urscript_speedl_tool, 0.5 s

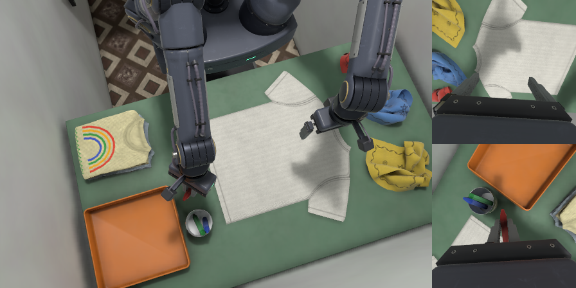R -73 859 96, -12 96 -26, -84 4 53, 15. L 281 790 248, 0 100 0, -96 0 -29, 110. Base. Camera 984, 0 97 25, 100 0 0

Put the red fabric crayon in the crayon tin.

speedl(in_tool([0.042, -0.015, -0.045, 0.15, 0.43, -0.46]), a=5) # right
rq_move(233) # right
speedl(in_tool([0.000, -0.001, 0.000, 0.00, 0.00, 0.00]), a=5) # left
rq_move(0) # left
set_base([0.000, 0.000, 0.000])
